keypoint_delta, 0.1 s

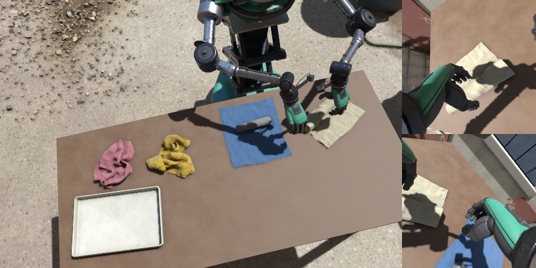R 307 1249 609, -1 100 0, 45 1 -89, 24, tips 15 27 124, 21 66 125, 4 66 125, -13 67 122, -27 69 109. L 459 1274 711, -22 93 28, -56 -36 75, 64, tips 15 -7 125, 21 -86 125, 4 -87 125, -13 -87 121, -28 -89 109. Base. Camera 2154, -6 91 42, 100 7 0

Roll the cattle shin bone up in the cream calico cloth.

R500500500498500504502500496t500499500i500501500m500501500r500500500l499499500 L510515483480471523480498527t500501500i500501501m500500500r500500500l500500500 B500500500
